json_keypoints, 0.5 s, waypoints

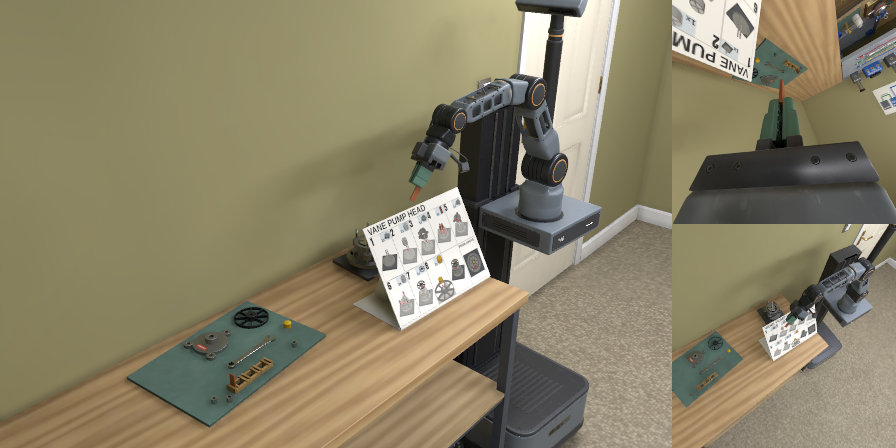R 60 -608 406, 0 -62 -78, 93 -28 23, 3. Base. Camera 1202 -1864 1097, -69 58 -43, 65 76 -2
{"arm": {"points": [59.3, -533.5, 499.5, 48.9, -605.0, 403.1, 70.3, -611.5, 408.3]}, "base": [0.0, 0.0, 0.000]}

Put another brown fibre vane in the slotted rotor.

{"arm": {"points": [61.2, -533.5, 499.5, 52.0, -605.4, 403.4, 70.7, -611.1, 407.9]}, "base": [-56.0, 0.0, -0.005]}
